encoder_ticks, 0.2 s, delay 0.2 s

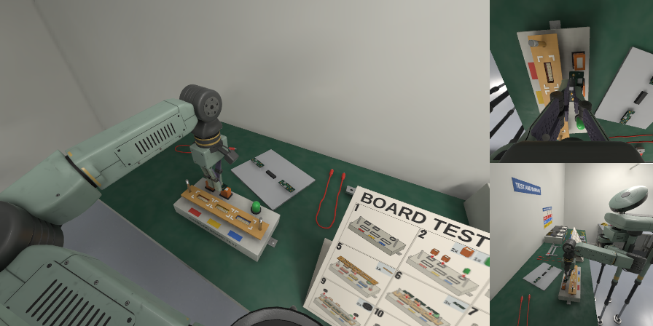R joints -97 103 77 112 71 96 85, 567 265 109, 0 -5 -100, 98 -22 1, 6. Torso joints 617. Base. Head 23 41. Camera 234 33 534, 69 29 -66, 39 -92 0
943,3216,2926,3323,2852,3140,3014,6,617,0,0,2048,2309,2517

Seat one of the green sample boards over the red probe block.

851,3194,2933,3365,2869,3140,3021,0,617,0,0,2048,2309,2517
